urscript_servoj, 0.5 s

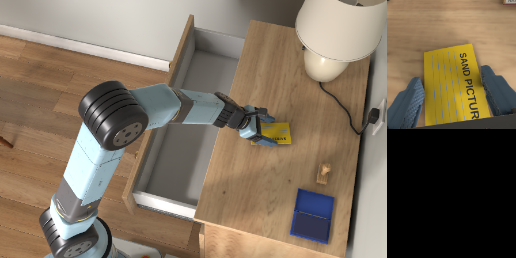R joints 44 23 7 119 -100 29 -55, 635 -494 976, 22 -72 -66, -96 -29 0, 76. Camera -65 -463 2261, 44 15 -88, 27 -96 -2
servoj([0.7704, 0.3966, 0.1275, 2.0747, -1.7498, 0.5021, -0.9601])
rq_move(49)

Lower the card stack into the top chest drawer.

servoj([0.7858, 0.2536, 0.2249, 2.1600, -1.8704, 0.3025, -1.0565])
rq_move(57)
